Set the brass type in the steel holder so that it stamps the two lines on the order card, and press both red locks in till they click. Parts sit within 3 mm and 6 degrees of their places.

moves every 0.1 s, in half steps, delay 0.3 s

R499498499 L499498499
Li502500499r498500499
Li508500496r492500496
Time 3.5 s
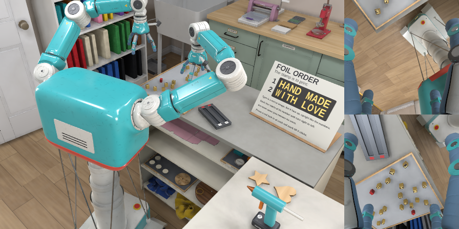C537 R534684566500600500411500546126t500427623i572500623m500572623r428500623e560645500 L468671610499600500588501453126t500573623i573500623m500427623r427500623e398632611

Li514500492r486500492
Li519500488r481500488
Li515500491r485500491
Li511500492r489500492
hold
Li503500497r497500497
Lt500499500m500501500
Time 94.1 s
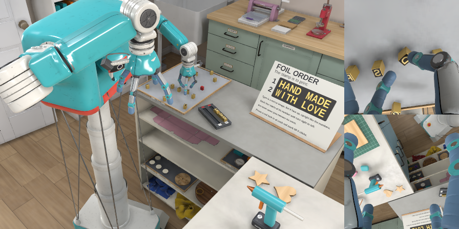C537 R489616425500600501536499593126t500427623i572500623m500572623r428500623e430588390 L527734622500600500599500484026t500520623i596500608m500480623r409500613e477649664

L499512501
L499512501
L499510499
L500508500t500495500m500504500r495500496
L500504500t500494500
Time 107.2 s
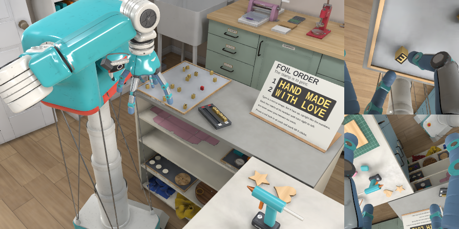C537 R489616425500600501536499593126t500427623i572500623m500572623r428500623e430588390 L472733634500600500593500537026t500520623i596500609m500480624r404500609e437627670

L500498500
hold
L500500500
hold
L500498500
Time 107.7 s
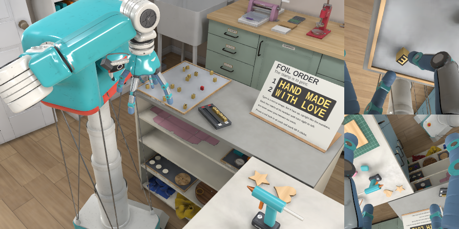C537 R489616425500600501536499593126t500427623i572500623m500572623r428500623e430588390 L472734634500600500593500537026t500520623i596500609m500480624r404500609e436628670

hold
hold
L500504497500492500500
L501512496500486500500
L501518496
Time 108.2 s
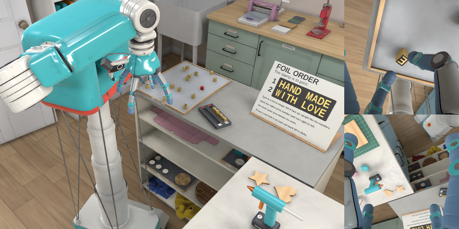C537 R489616425500600501536499593126t500427623i572500623m500572623r428500623e430588390 L472734634500600500593500537026t500520623i596500609m500480624r404500609e436628670

L500518497
L500516500
L500512500t500495500m500505500
L499506501t500494500m500506500
Lm500506500
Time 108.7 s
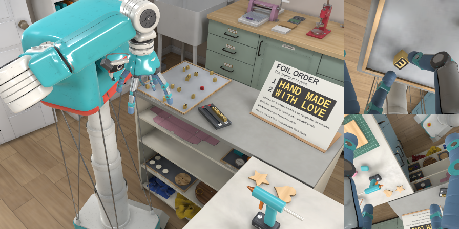C537 R489616425500600501536499593126t500427623i572500623m500572623r428500623e430588390 L472738633500600500590500543026t500520623i596500609m500480624r404500609e434633669

Lt500494499m500507499
Lt500494500m500507499
Lt500497498m500505497
L500500500i498500501m500505497r501500501
Li498500502r502500502
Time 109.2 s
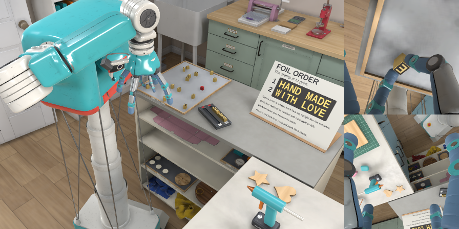C537 R489616425500600501536499593126t500427623i572500623m500572623r428500623e430588390 L472740633500600500590500543016t500514624i596500609m500485624r404500609e434635668

L500498500i498500502
L500496500i496500503r502500502
L500486500t500497499i498500502
L500474500e510474507
L501460499i498500501r501500501
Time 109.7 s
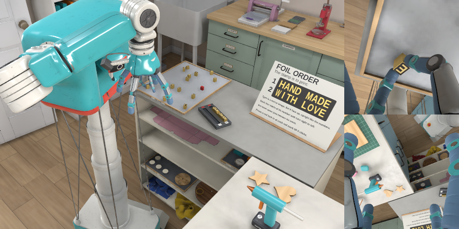C537 R489616425500600501536499593126t500427623i572500623m500572623r428500623e430588390 L472740633500600500590500543014t500514623i594500610m500486623r406500610e434635668

L510450496i499500500
L529452484
L552460470i499500501
L573474458499498501500e565530504
L586488451
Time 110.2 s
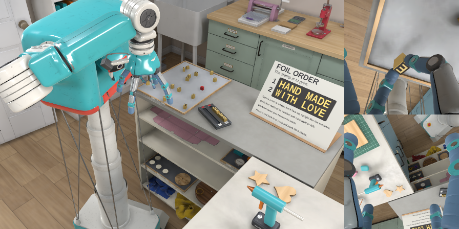C537 R489616425500600501536500593126t500427623i572500623m500572623r428500623e430587390 L473732633500600500590500543015t500514623i590500613m500486623r407500612e436628670

L589496448
L589498448
L587498447
L589498445
L589498448
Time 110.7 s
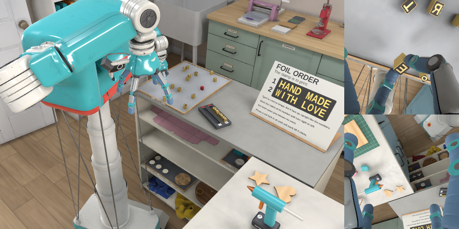C537 R489616425500600501536500593126t500427623i572500623m500572623r428500623e430588390 L493726621500600500590500544015t500514623i590500614m500486623r407500612e452637670

L590498447
L587498447
L587496447
L589496448
L589498448
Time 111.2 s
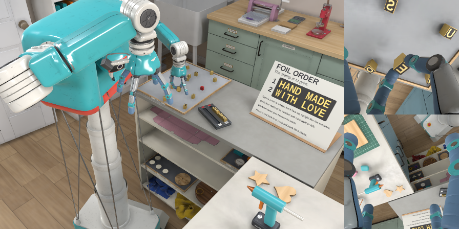C537 R489616425500600501536500593126t500427623i572500623m500572623r428500623e430588390 L517726607500600500590500544015t500514623i589500614m500486623r407500612e472655662

L586498448
L584498449
L576502455
L566506462
L549514470
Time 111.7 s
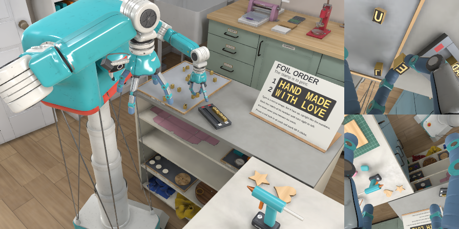C537 R489616425500600501536500593126t500427623i572500623m500572623r428500623e430588390 L542726593500600500590500544015t500514623i589500614m500486623r407500612e493666646

L533518479
L517514489
L506510497
hold
L499500501
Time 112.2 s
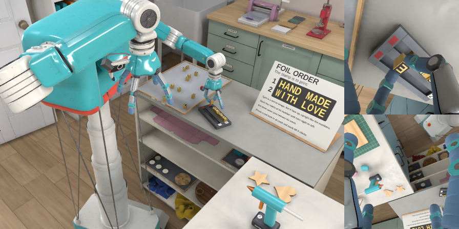C537 R489616425500600501536499593126t500427623i572500623m500572623r428500623e430588390 L558730584500600500590500544015t500514623i589500614m500486623r407500612e505669633

hold
hold
hold
hold
L497496500
hold
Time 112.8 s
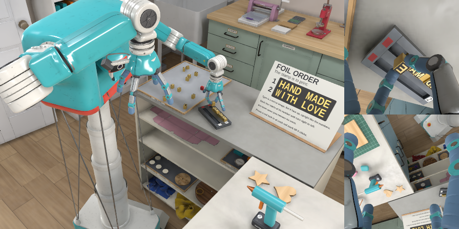C537 R489616425500600501536499593126t500427623i572500623m500572623r428500623e430588390 L559731583500600500590500544015t500514623i589500614m500486623r407500612e505670632

L499496501
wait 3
L497498500
L499500499
L499504499499500501500
L499508499
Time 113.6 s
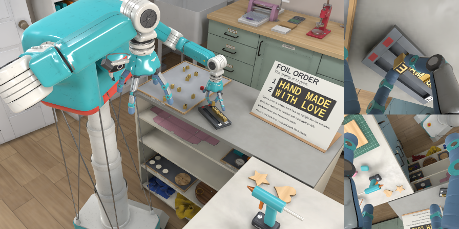C537 R489616425500600501536499593126t500427623i572500623m500572623r428500623e430588390 L559731583500600500590500544015t500514623i589500614m500486623r407500612e505670632

L499512499500500500500
L499514499
L499512499
L499512501
L499510501
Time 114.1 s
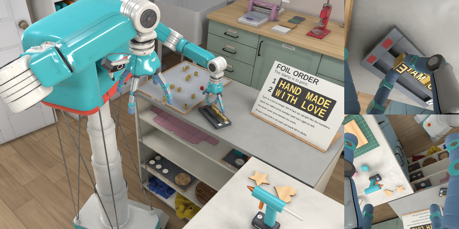C537 R489616425500600501536500593126t500427623i572500623m500572623r428500623e430588390 L559734583500600500590500544015t500514623i589500614m500486623r407500612e505671631

L499506499
L500502497
L500500497
hold
L500498500
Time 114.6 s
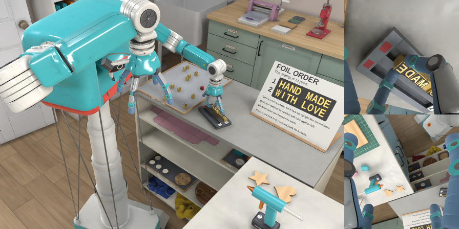C537 R489616425500600501536500593126t500427623i572500623m500572623r428500623e430588390 L559737583500600500590500544015t500514623i589500614m500486623r407500612e505672630

hold
L499498499
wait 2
Lm500503499
Lt500499500m500501500
Lt500501500m500499500
L499498501t500502500m500498500
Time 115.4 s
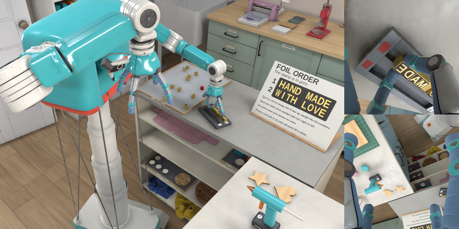C537 R489616425500600501536500593126t500427623i572500623m500572623r428500623e430588390 L559738582500600500590500544014t500514623i589500614m500486623r407500612e505672629

L499498501t500504500m500497500
hold
Lt500502500i502500498m500498500r499500499
Li504500496r498500498
L499496501i506500495m500499499r497500497
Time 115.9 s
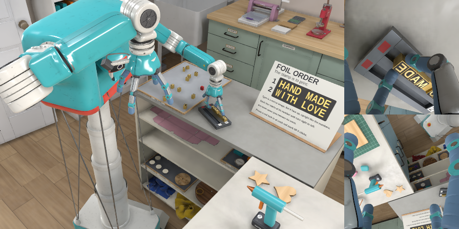C537 R489616425500600501536499593126t500427623i572500623m500572623r428500623e430588390 L559738582500600500590500544019t500516623i589500614m500484624r407500612e505672629

L500486500
L500474503
L501466516500498500500i502500499
L502464531500496500500t500502500m500498500
L507472554500494500500r495500495
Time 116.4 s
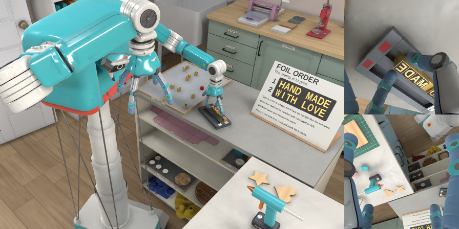C537 R489616425500600501536499593126t500427623i572500623m500572623r428500623e430588390 L559737582500600500590500544022t500518623i594500610m500482623r408500612e505672629

L510482577500494500500
L511492592500494500500i501500499
L514496601500494500500r497500497
L513498606500492500500r497500497
L513498606500492500500
